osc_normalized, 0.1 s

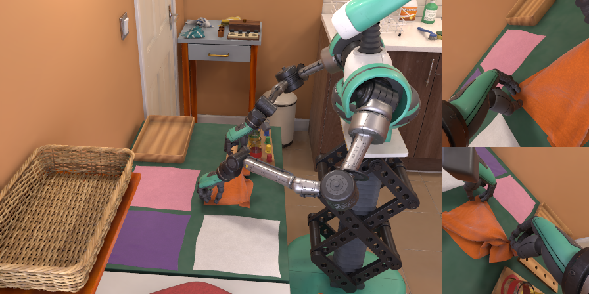R 452 47 861, -1 0 -100, 98 21 -1, 0, tips 17 47 121, 24 56 125, 3 50 122, -10 43 56, -22 42 51. L 520 222 795, -2 0 -100, -94 33 2, 16, tips 15 -32 124, 24 -63 125, 7 -63 125, -10 -40 66, -22 -39 60. Base. Camera 362 1499 1782, 9 -85 -52, -99 -10 1

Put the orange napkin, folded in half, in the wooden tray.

[0.000, 0.000, 0.000, 0.000, 0.000, 0.000, 1.00, 0.000, 0.000, 0.000, 0.000, 0.000, 0.000, 0.000, 0.000, 0.000, 0.000, 0.000, 0.000, 0.000, 0.000, 0.000, 0.043, 0.007, -0.006, 0.000, 0.000, 0.000, 0.62, 0.000, 0.000, 0.000, 0.000, 0.000, 0.000, -0.007, -0.001, 0.001, 0.000, 0.000, 0.000, 0.000, 0.000, 0.000, 0.000, 0.000, 0.000]
